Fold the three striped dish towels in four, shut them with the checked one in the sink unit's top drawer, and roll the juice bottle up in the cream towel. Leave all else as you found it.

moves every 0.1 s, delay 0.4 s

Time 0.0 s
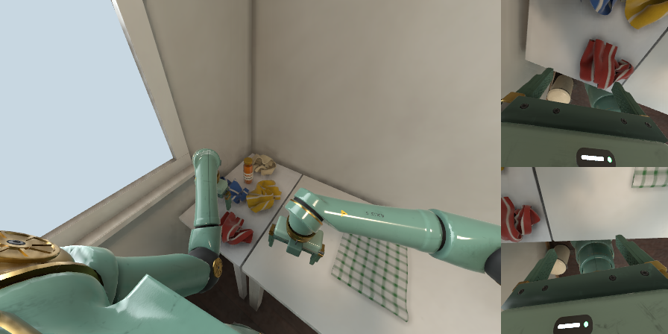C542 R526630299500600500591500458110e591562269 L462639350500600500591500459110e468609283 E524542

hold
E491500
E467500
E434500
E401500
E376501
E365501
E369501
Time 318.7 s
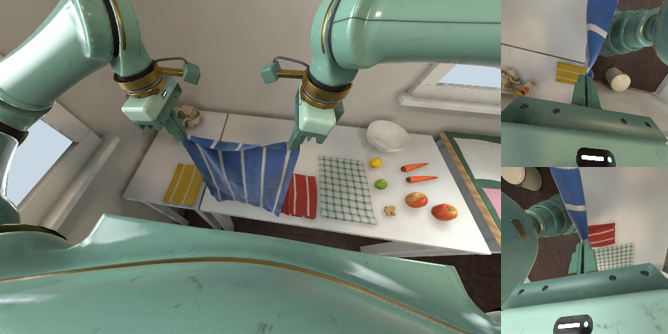C560 R520576306489599501515500599002e597521291 L456578316511599499485501401002e385551300 E508560

hold
hold
hold
hold
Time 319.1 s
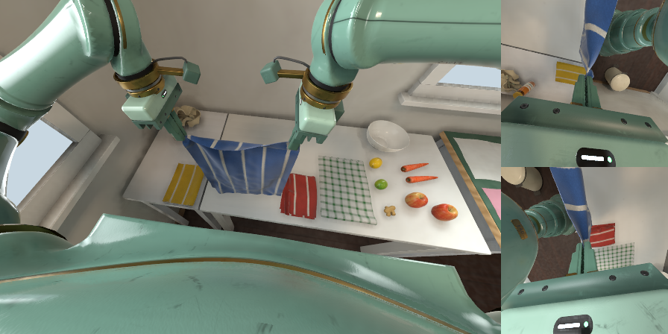C560 R520576306489599501515500599002e597521291 L456578316511599499485500401002e385551300 E508560

hold
hold
hold
hold
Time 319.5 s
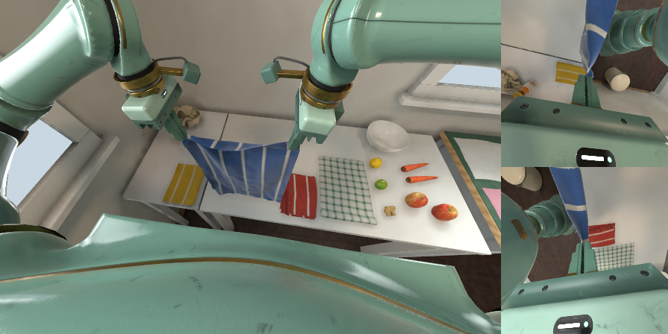C560 R520576306489599501515500599002e597521291 L456578316511599499485500401002e385551300 E508560

hold
hold
hold
hold
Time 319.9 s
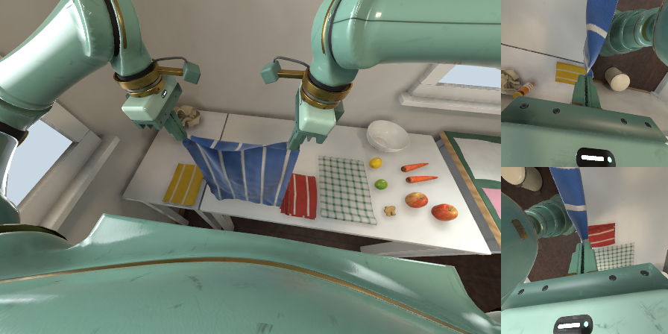C560 R520576306489599501515500599002e597521291 L456578316511599499485500401002e385551300 E508560

hold
hold
hold
hold
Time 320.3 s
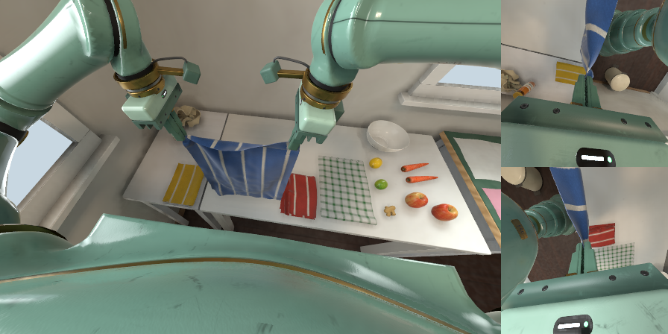C560 R520576306489599501515500599002e597521291 L456578316511599499485500401002e385551300 E508560

hold
hold
hold
hold
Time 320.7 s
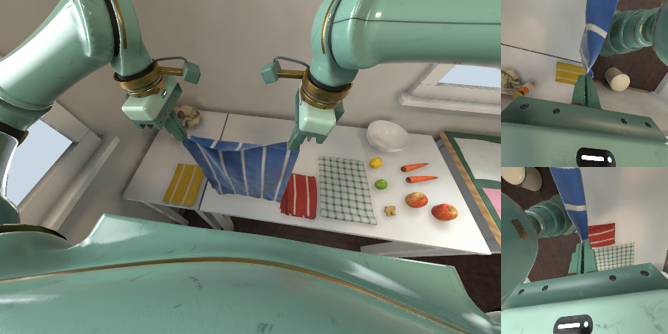C560 R520576306489599501515500599002e597521291 L456578316511599499485500401002e385551300 E508560

hold
hold
hold
hold
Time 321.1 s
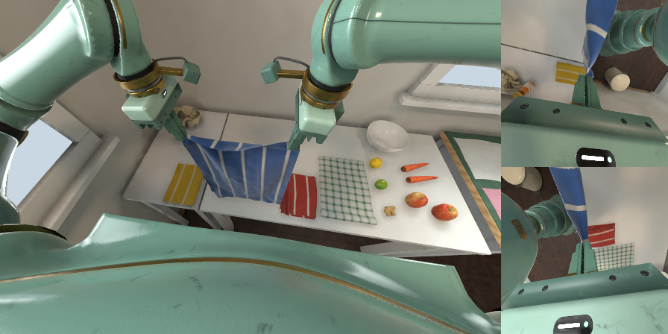C560 R520576306489599501515500599002e597521291 L456578316511599499485500401002e385551300 E508560

hold
hold
hold
hold
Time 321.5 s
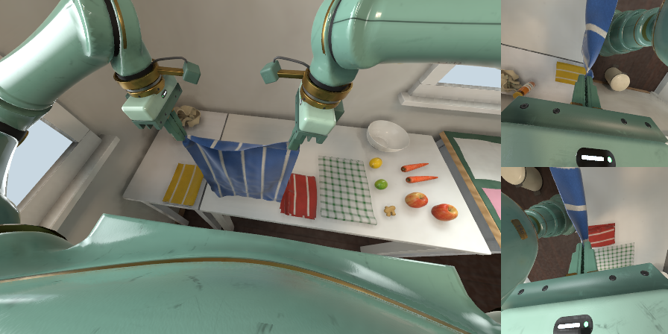C560 R520576306489599501515500599002e597521291 L456578316511599499485500401002e385551300 E508560

hold
hold
hold
hold
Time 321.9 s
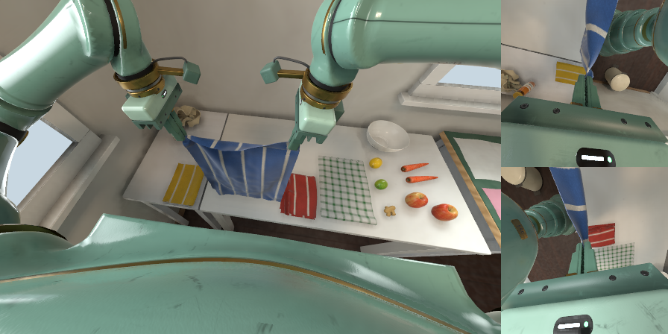C560 R520576306489599501515500599002e597521291 L456578316511599499485500401002e385551300 E508560

hold
hold
hold
hold
